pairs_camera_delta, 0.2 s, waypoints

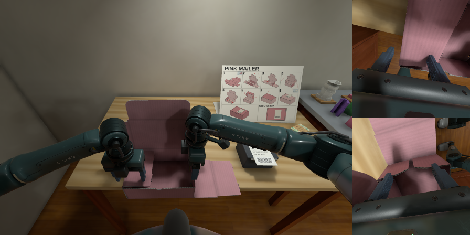R 60 166 549, 0 77 64, 1 64 -77, 86. L -151 199 512, 1 77 64, 100 0 -1, 73. Base. Head 0 40. Camera 574, 0 -76 -64

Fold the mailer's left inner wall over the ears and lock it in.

R: position x=+1 y=+9 z=+4 rotation rx=-0.4 ry=+0.1 rz=-0.1 grip=+1 | L: position x=+1 y=+11 z=+10 rotation rx=-2.3 ry=+0.0 rz=+0.0 grip=-3 | base forward=+0 left=+0 turn_left=+0.0 | head pan=+0.1 tilt=+0.0
